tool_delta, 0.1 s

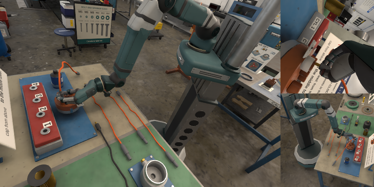R -233 449 453, -96 26 13, -15 -3 -99, 13, tips 15 35 123, 21 62 125, 4 64 125. Base. Camera 1403, 13 63 76, 98 -21 0

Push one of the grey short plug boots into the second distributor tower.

R503499501500501499488t502520492i500486495m500491496 B500500500
